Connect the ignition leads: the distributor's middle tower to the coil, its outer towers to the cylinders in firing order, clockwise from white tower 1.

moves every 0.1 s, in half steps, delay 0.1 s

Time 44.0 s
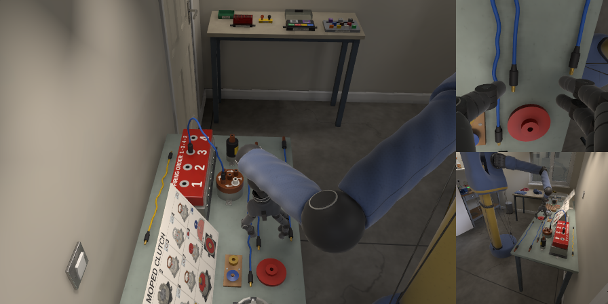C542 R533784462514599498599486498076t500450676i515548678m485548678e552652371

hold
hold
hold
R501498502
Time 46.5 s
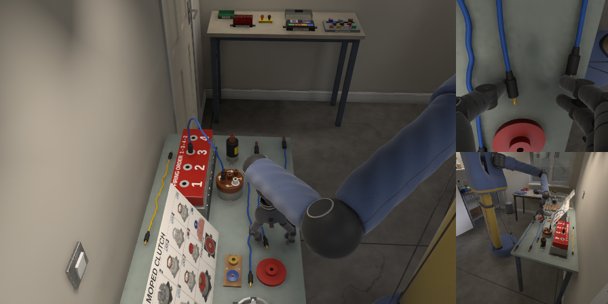C542 R541795462514599496599486495074t500450676i515547677m485547678e553660372

R499484502t500499500i500487483m500487482
R493490504499498504500t500499500i500489487m500489487
R490498506498494508500i500490494m500490494
R488502505497494510500i500490499m500490499
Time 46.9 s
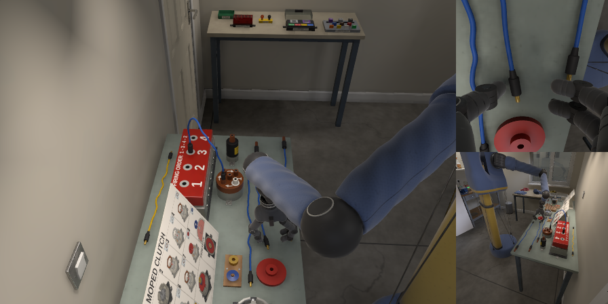C542 R539793463511599496599489497059t500450676i515532660m485532660e553659373

R488502505497494510500i500495500m500495500
R488502505497494510500t500498500i500495500m500495500
R488502505497494510500t500492500i500499499m500499499
R490502506497492510500t500506500i500493497m500493497
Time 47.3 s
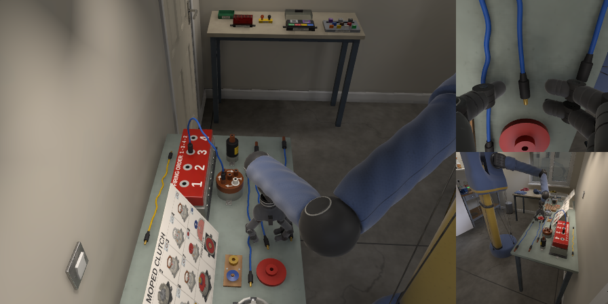C542 R536794464505600494600495502054t500448676i515525660m485525660e552661374

R490500506498494508500t500492500i500497500m500497500
R495498505498496506500
Rt500489500
Rt500492500
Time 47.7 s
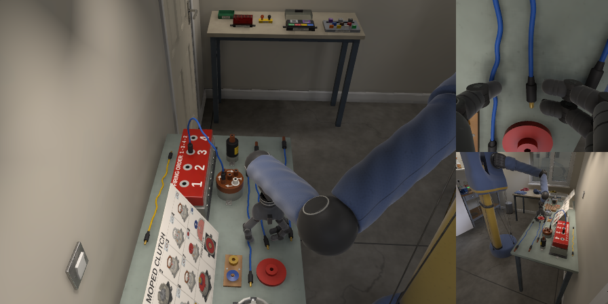C542 R534795465501600493600500506058t500441677i515522660m485522660e552661375

Rt500493500
Rt500491501i500499500m500499500
Rt500504502i500492496m500492496
R502498499t500524502i500485493m500485493
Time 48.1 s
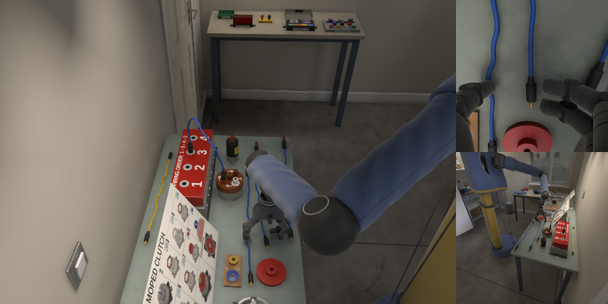C542 R534795465501600493600500506064t500433677i515520659m485520659e552661375

Rt500535499i500482490m500482490
Rt500528498i500488494m500488494
Rm500494498
Ri500497501m500497501
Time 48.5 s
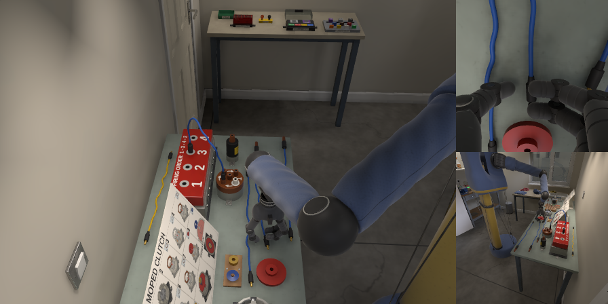C542 R534795465501600493600500506014t500467677i515504651m485504651e552661375

Rt500510487i500512509m500512509
Rt500506485i500519509m500519509
Rt500504486
Rt500501491m500510502
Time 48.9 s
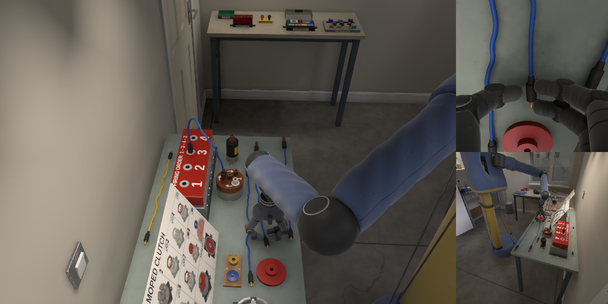C542 R534795465501600493600500506020t500475663i515518659m485518660e552661375

Rt500501496
hold
R502498501500498500500
R502508501502490501500
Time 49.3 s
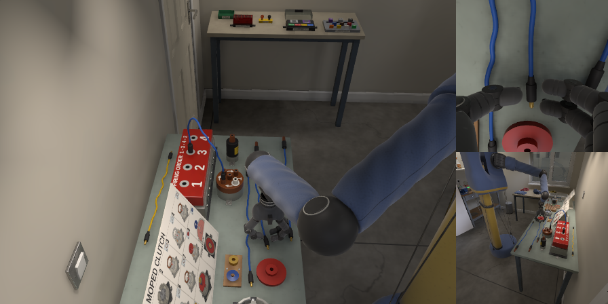C542 R534795465501600493600500506023t500476659i515522660m485522660e552661375

R502516501502486501500
R502516499
R502512499500498500500
R502508501
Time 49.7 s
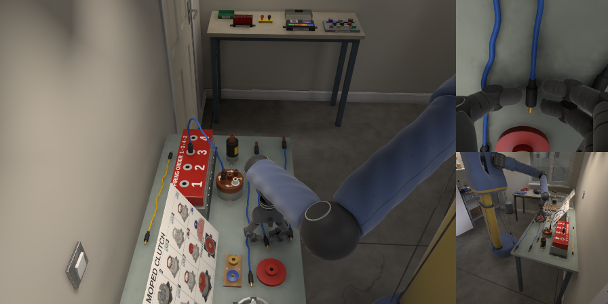C542 R534799464501600494599499513023t500476659i515522660m485522660e553665375

hold
hold
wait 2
R502498501499500502500
R502502501
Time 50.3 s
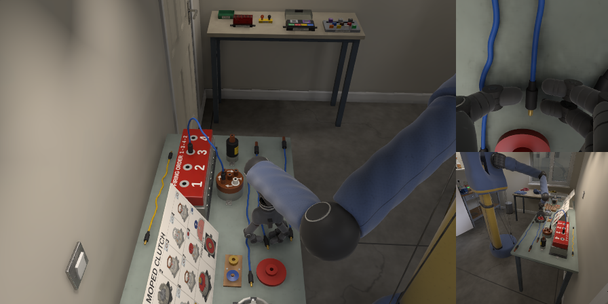C542 R533800464501600494599500513023t500476659i515522660m485522660e553665375

R502504501
R502506501
R502506501
R504504501
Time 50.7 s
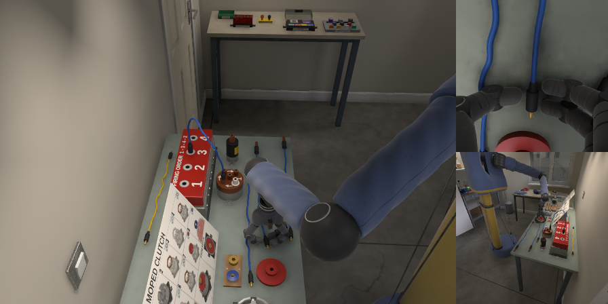C542 R533801464501600494599500513023t500476659i515522659m485522660e554666375

R502496501
hold
hold
hold
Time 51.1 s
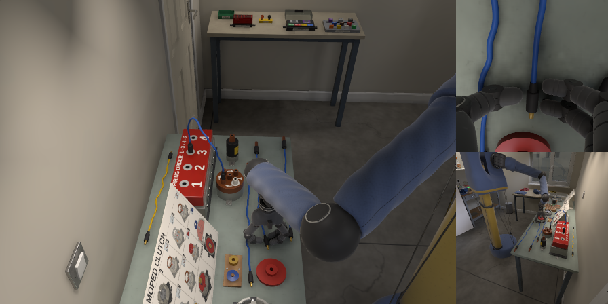C542 R533801464501600494599500513023t500476659i515522660m485522660e554666375

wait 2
Rt500506500i500496501m500495500
hold
Rt500506500i500495500m500495500
Rt500504500i500495500m500495500
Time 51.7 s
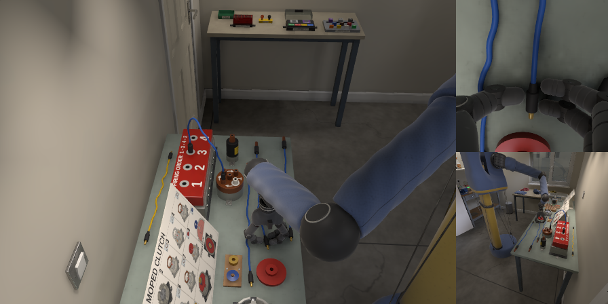C542 R533801465501600494599500513015t500481659i515519660m485518660e554666375

Rt500498500i500495500m500499500
Ri500495500
Rt500502498i500498499m500497498
Rt500512493i500492495m500490495
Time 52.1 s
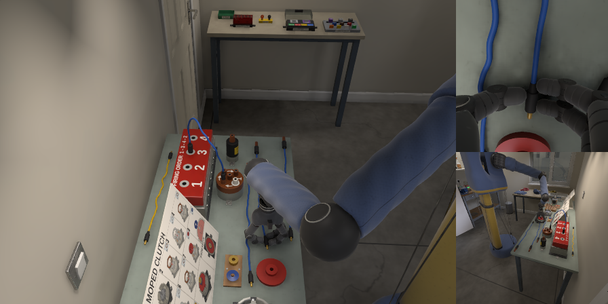C542 R533801464501600494599500513013t500480659i515514660m485517660e554666375

Rt500521488i500486491m500483491
Rt500523485i500483489m500481489
R504496499t500521487i500483490m500481490
Ri500483490
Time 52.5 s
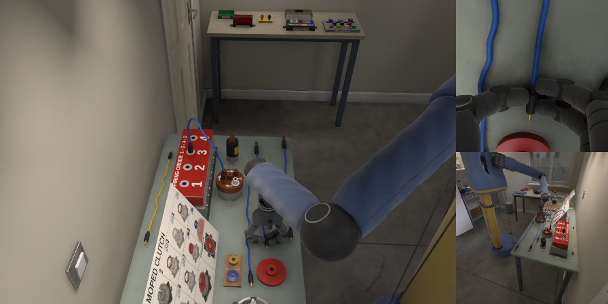C542 R533801464501600494599500513004t500487656i515512658m485514659e554666375

hold
Rt500519488i500483490
hold
Ri500482490m500481489
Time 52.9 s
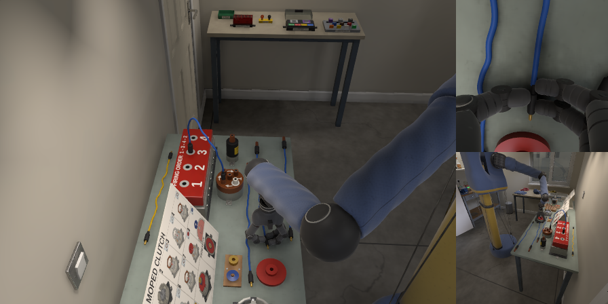C542 R533801464501600494599500513003t500487656i515512659m485514659e554666375

hold
R501496502
hold
hold
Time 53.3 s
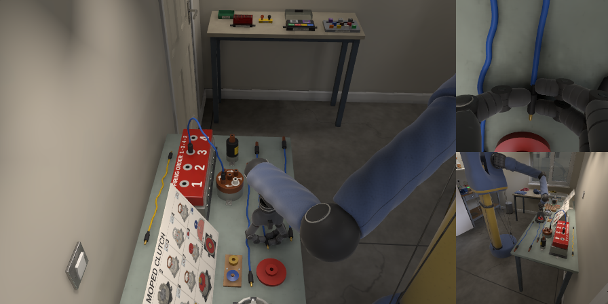C542 R533801465501600494599500513003t500488656i515512659m485514660e554666375

R504482501
R504464501501500502500
R501444504504500507500
R501428511509502513500
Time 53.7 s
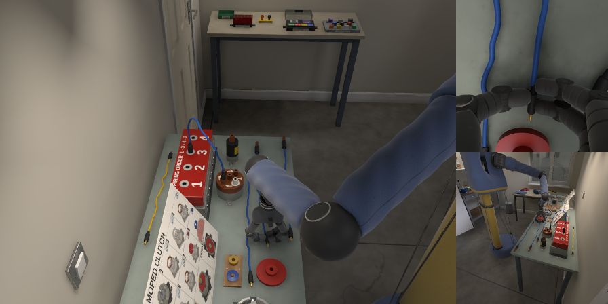C542 R533796465499600495599502513003t500488656i515512659m485514660e554662372

R500408523517504523500
R497396534521504530500
R491394547524504535500
R486400560525504538500
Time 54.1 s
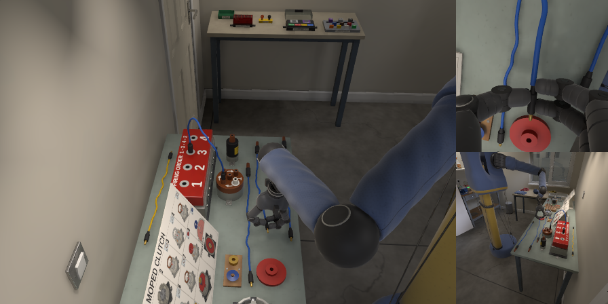C542 R532776471481598508598518511003t500488656i515512659m485514660e562654361

R481410570525504538500
R479418577525504538500
R475424584526500536500
R473430586526498534500e551588487
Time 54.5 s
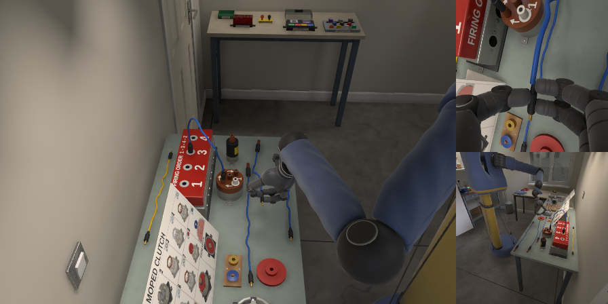C542 R527757487456586525590542514003t500488656i515512659m485514660e569661356

R471438594530494533500e563614496
R468446595533490530500
R467454593535486524500
R468462587537482518500
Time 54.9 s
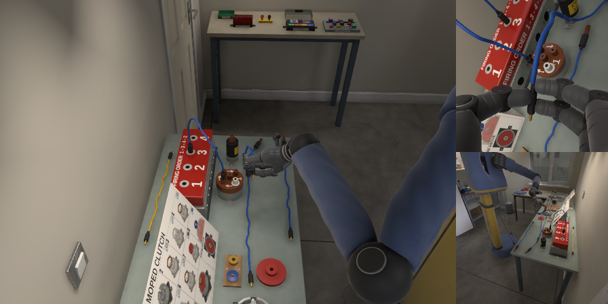C542 R519744508437568539578555530003t500488656i515512659m485513660e580687358

R471474577540482513500
R474484567541482511500e573632553
R477492556542480511500e572626565
R478500550542476511500
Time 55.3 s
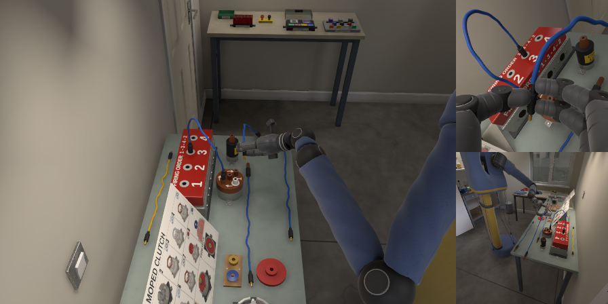C542 R512738525427551546568548555003t500488656i515512659m485513660e594715370

R481508540538474512500
R484514535536472514500e559604597
R485518531533470515500e549592602
R485522525529468514500
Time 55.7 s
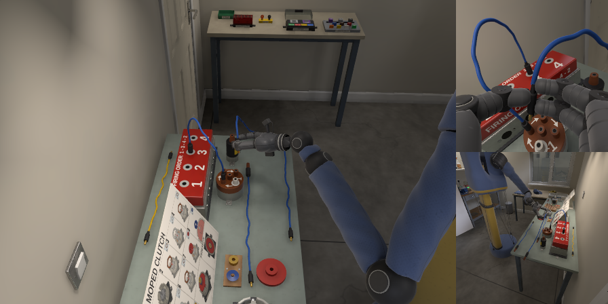C542 R507740533416532543553533578003t500488656i515512659m485513660e607737389

R488524520525466513500
R491524518524464513500
R492528514520462512500
R491530510518458511500e547558643
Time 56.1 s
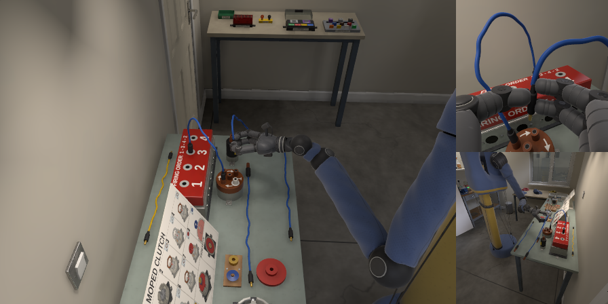C542 R503745536405518526529519594003t500488656i515512659m485513660e620754415

R490532508518456509500
R488534505514454508500
R489538501513450506500
R486538498514448504500e519516675
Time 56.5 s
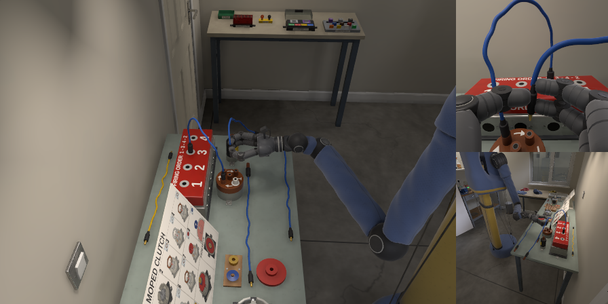C542 R500752536401510496497508600003t500488656i515512659m485513660e629762447

R482538497510450501500e503502666
R479534494506454500500e506492661
R483524495507464498500e516486641
R490516499505476497500e518486609
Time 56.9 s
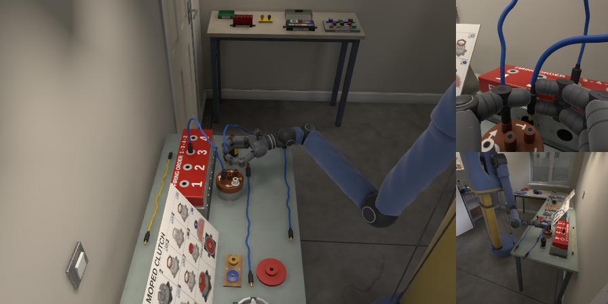C542 R495760534408510463463501593003t500488656i515512659m485513660e632761478

R498508499502486499500e510490565
hold
hold
hold
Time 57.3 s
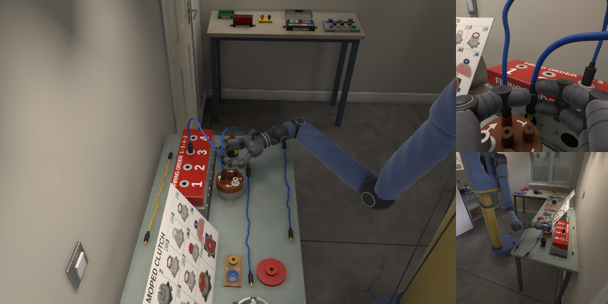C542 R494762534411512456455499590004t500487656i515513660m485514660e633760485

hold
hold
R502506499501500502500e508500508
R503516497502500507500e518502511
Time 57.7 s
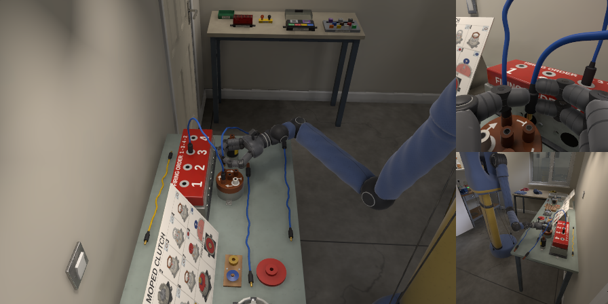C542 R494762534411512456455499590005t500486657i515513660m485515661e634761485

R502516499e519500513
R502510499e514498516
R502504499e507498512
hold
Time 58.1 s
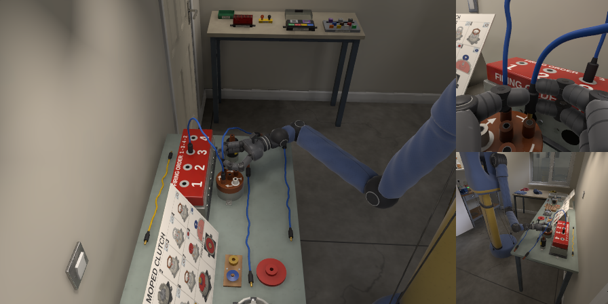C542 R494766533411510456455497589005t500486657i515513661m485515661e638761487

hold
Rt500521486i500480487m500478487
hold
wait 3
R502498501503500505500e506498510
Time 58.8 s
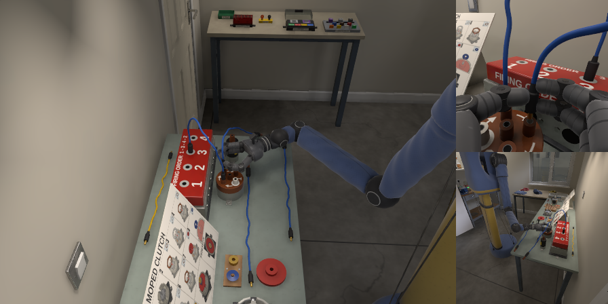C542 R494766533411510456456497590006t500486657i515514661m485516661e638761487

R504500501506500508500e515498514
hold
hold
R502500499e507498512
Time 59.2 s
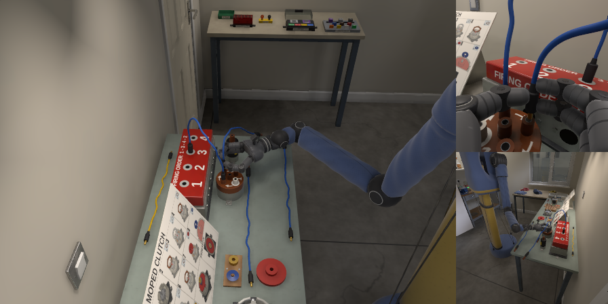C542 R494767534410508456456493589006t500486657i515514661m485516661e641761488

R502504499e513498520
R502506499e515498521
R502506501e515496521
R502506499e513496520
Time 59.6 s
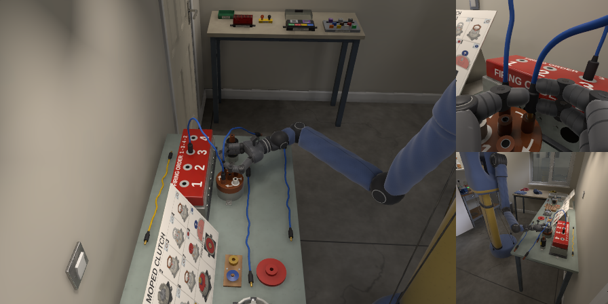C542 R494768533411508456456494589006t500486657i515513661m485516661e645761492

R502508501e513496520
R502506501e507496514
hold
hold
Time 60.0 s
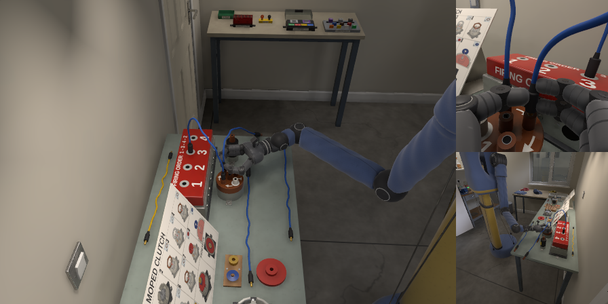C542 R494770533411507456456494589006t500486658i515513661m485516661e647760494

hold
R502504501e503498513
R502512501e509496519
R502518501e513494522
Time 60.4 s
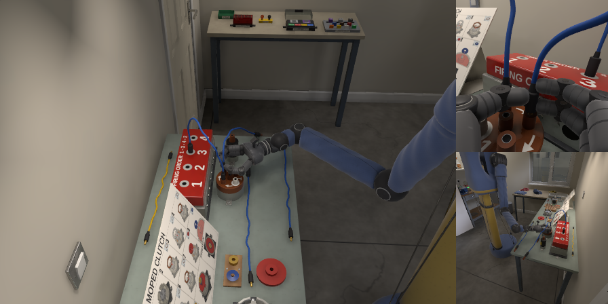C542 R494771533410507456456494589006t500486658i515513661m485516661e649760495

R502522501e513494522
R502524501e511496520
R502528501e511496520
Re507498512
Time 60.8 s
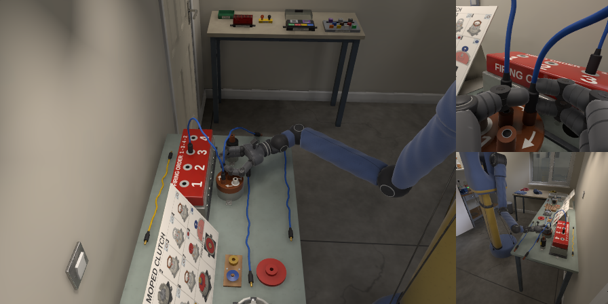C542 R494772533410507456456493589006t500485658i515514661m485515661e652759499

R500528500
hold
hold
R501518498
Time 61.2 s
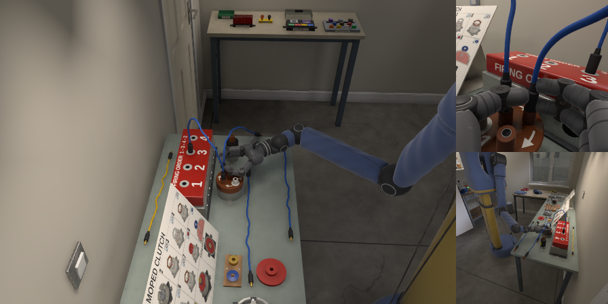C542 R494772534410507456456493589007t500485658i515514661m485515661e652759500

R501508498
R500500500
R502492499
R502490499
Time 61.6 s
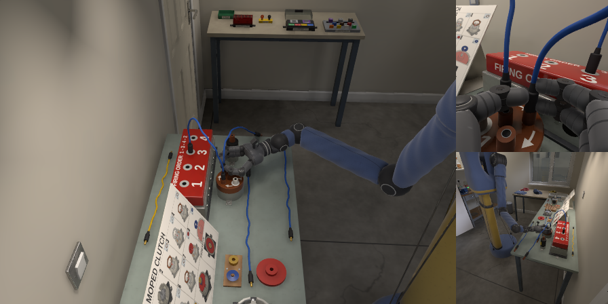C542 R494772534411508456456494589007t500485658i515513661m485515661e653759499

hold
hold
hold
hold
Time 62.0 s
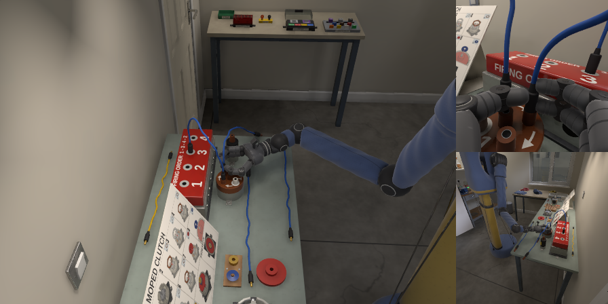C542 R494772534410508456456494589006t500485658i515513661m485515661e653759499

hold
R502496501t500521486i500481488m500479487
R504498501t500515491i500487492m500486491
R515494506t500497499i500504498m500502497
R531488515t500488501i500512499m500510498
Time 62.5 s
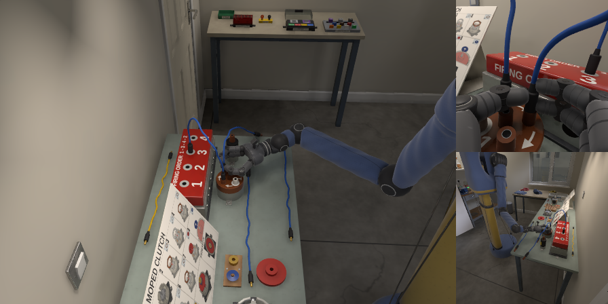C542 R495771534410507456456494589008t500484658i515514661m485515661e654759499

R555484527t500486501i500513499m500512499e551490534
R573488536t500489501e571486544
R588486551509502498500t500496500i500504500m500504500e575484537
R595488563518506494500i500501500m500501500
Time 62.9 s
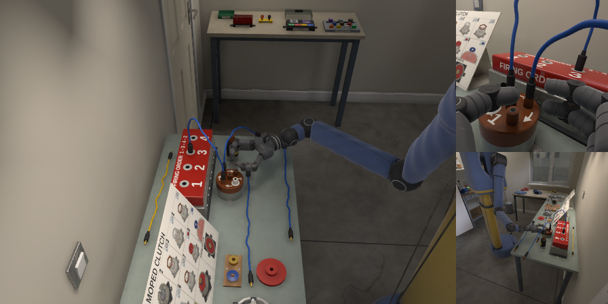C542 R510768542410510457457491590032t500472659i515526660m485526660e668757506

R594488575526504488500t500501500
R587490584529502483500
R575494593530500479500e551454580
R564496600531498477500e535446592
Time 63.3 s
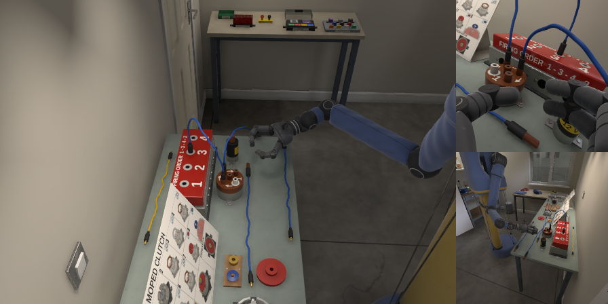C542 R529767561411529464457477587031t500472659i515526660m485526660e685749518

R548500608531494475500e517432612
R532508612530492473500e498420622
R517514614529490468500e478410629
R507522612528490464500e459404628
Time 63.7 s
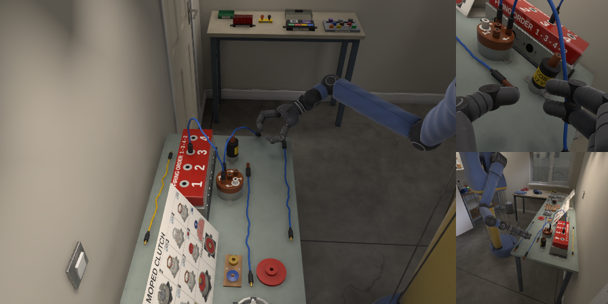C542 R538770587422554468446468578031t500472659i515526660m485526660e687733544

R500534610530488458500e439394627
R497542603531484454500e418388621
R494546577527482453500e401394600
R492546552520484456500e392406579
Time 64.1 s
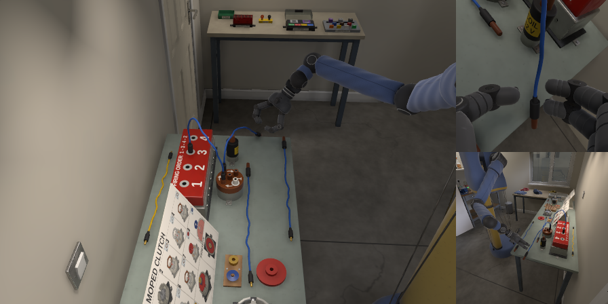C542 R538781609447581474428474564031t500473659i515526660m485526660e671710568

R492536529514488464500e407418560
R495522511511492474500e432432544
R499508502506496487500e458458524
hold
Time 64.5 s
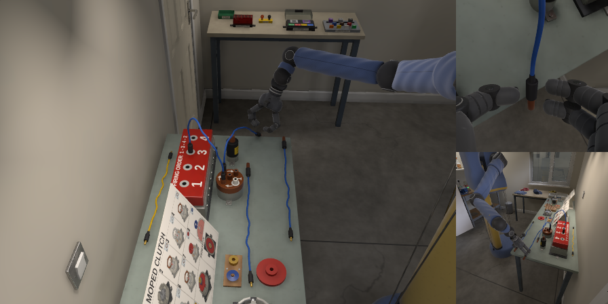C542 R537788614466591476420485557031t500473659i515526660m485526660e659696578

hold
hold
hold
hold
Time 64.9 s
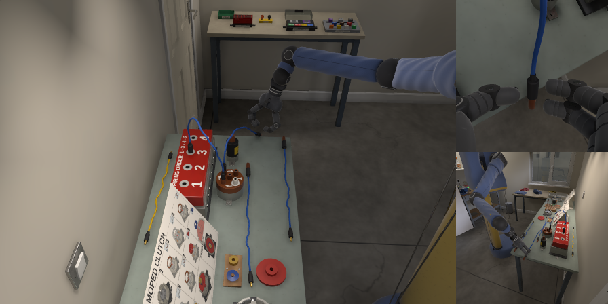C542 R537788614466591476420485557031t500473659i515526660m485526660e659696578

R497498495
hold
R499496496
hold
hold
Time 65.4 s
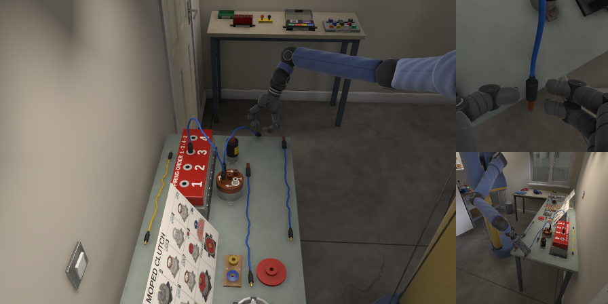C542 R536788614466591476420485557031t500473659i515526660m485526660e659696578

R500506500491496504500
R498516501481490509500
R498520501476490512500e439484504
R498518501478492513500e437472512
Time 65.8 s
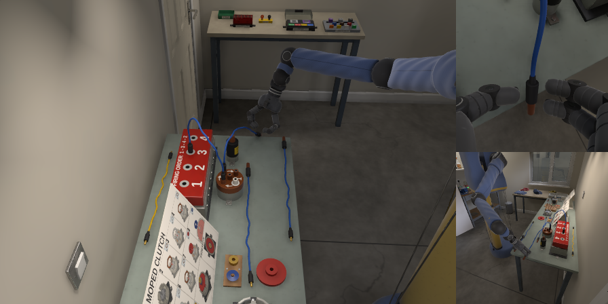C542 R536791614462585464417487555031t500473659i515526660m485526660e652695578

R497516497488494507500e450472509
R492518490e464482503
R493516486e471494499
R493512486e474502495
